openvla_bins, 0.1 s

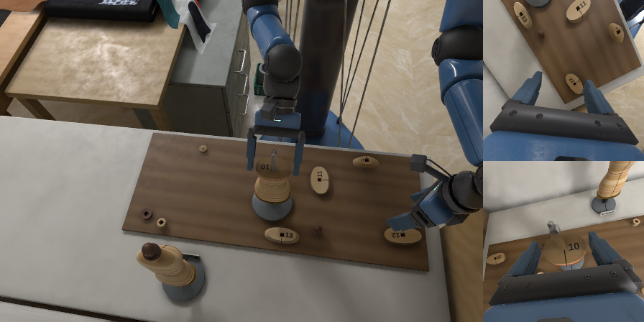R 71 13 756, -7 96 26, -98 -11 14, 92. L 350 107 716, -22 35 91, 76 -53 38, 79. Base. Camera 891, -6 -48 -88

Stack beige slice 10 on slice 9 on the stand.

128 128 128 128 128 128 254 128 128 128 128 128 128 214 128 128 128
